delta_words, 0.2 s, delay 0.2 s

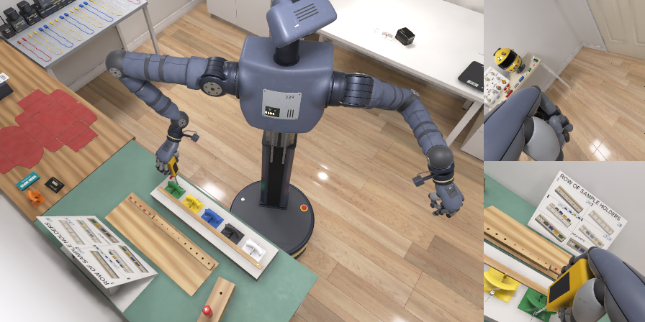R -335 1229 770, 1 99 -15, -63 -11 -77, 34, tips 0 18 122, 21 65 125, 5 70 126, -13 71 122, -28 87 110. L 625 1102 497, 0 100 -1, -53 0 85, 0, tips 21 -44 80, 18 -47 124, 6 -44 74, -10 -40 66, -22 -38 60. Base. Camera 1444, -3 84 55, 100 3 0

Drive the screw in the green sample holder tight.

R left 1 down 13 tipaway 0 close 15t517543485i499478491m500483493r501493498l500500500 L left 2 up 1 near 1 tipaway 0t501500500i499498501m500500500r500501500l500500500 B500500500
